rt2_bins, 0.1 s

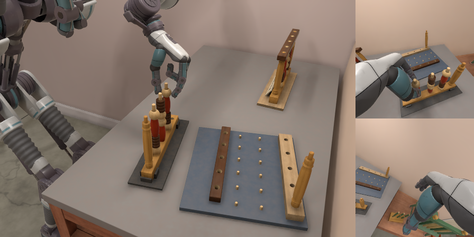R 644 -391 512, 0 0 -100, 100 0 0, 119, tips 21 -14 152, 30 130 154, 6 130 155. L 617 13 180, 3 -39 -92, -97 -22 6, 16, tips 21 -31 153, 23 -81 155, 9 -55 79. Base. Camera 1012 -674 627, -38 73 -57, 89 46 0

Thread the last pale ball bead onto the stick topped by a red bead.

0 128 128 128 128 128 128 0 128 128 128 128 128 128 128 128 128 128 128 128 128 128 128 201 128 127 128 128 128 128 128 128 130 128 128 128
